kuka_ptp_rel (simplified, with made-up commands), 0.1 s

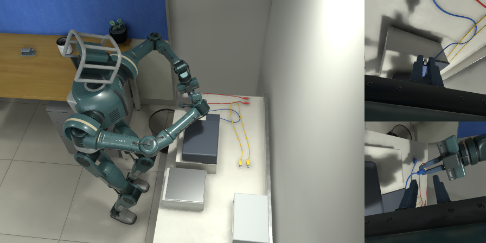R joints 83 -5 -72 56 115 -77 26, 456 190 250, -36 65 -67, -35 57 74, 32. L joints 37 76 -38 127 72 -69 -18, 427 280 157, 43 -23 -88, 84 47 28, 11. Torso joints 394. Base. Camera 823 -989 1680, -22 57 -79, 95 30 -4

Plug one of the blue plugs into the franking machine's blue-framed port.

L: PTP_REL {A1 0.26, A2 0.22, A3 0.38, A4 -0.44, A5 1.71, A6 1.01, A7 -4.73}
L: GRIP(0.0)
